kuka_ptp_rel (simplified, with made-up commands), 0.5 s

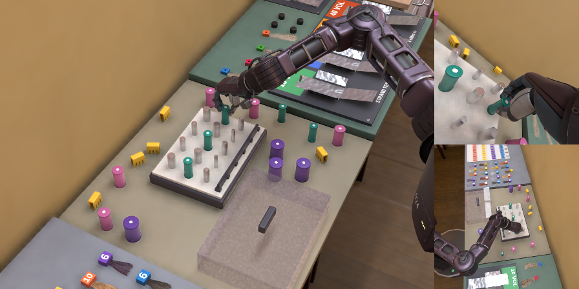R joints 116 69 -123 108 51 -69 81, 524 -378 92, 8 -10 -99, 83 -54 13, 15, tips 13 25 105, 20 52 105, 5 53 106, -9 35 47, -18 35 43. Torso joints 549. Base. Camera 492 725 1049, 4 -71 -70, -100 -4 -1

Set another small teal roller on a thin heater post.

PTP_REL {A1 0.21, A2 0.01, A3 -0.67, A4 0.09, A5 -0.21, A6 0.33, A7 0.35}
GRIP(0.2)
SET_thumb({thumb_x 0.0, thumb_y -7.2, thumb_z 2.0})
SET_index({index_x 0.5, index_y 1.9, index_z 0.7})
SET_middle({middle_x 0.3, middle_y 4.7, middle_z 2.2})
